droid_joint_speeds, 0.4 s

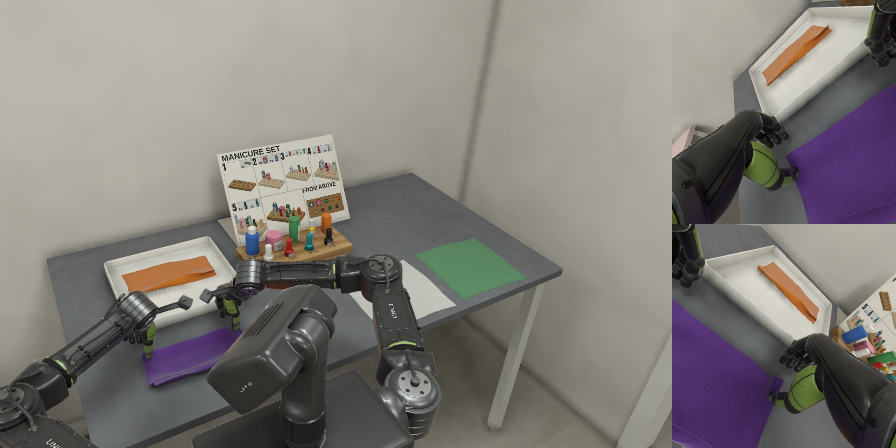R joints 96 30 -99 87 63 -64 62, 604 -104 36, 0 0 -100, 100 7 0, 45, tips 15 17 125, 21 77 125, 4 77 125, -13 77 122, -28 79 109. L joints 90 30 -89 88 58 -69 59, 605 105 38, 1 1 -100, -100 7 -1, 45, tips 15 -17 124, 21 -77 125, 4 -77 125, -13 -77 122, -28 -80 109. Torso joints 276. Base. Camera -419 247 967, 72 -46 -51, -52 -85 5

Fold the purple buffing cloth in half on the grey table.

[-0.07, -0.04, -0.01, -0.10, -0.05, 0.08, -0.03, 0.51, 0.000, 0.000, 0.000, 0.000, 0.000, 0.000, 0.000, 0.000, 0.000, 0.000, 0.000, 0.000, 0.000, 0.000, 0.000, -0.07, -0.04, -0.01, -0.10, -0.04, 0.08, -0.03, 0.52, 0.000, 0.000, 0.000, 0.000, 0.000, 0.000, 0.000, 0.000, 0.000, 0.000, 0.000, 0.000, 0.000, 0.000, 0.000, 0.000, 0.000, 0.000, 0.000]
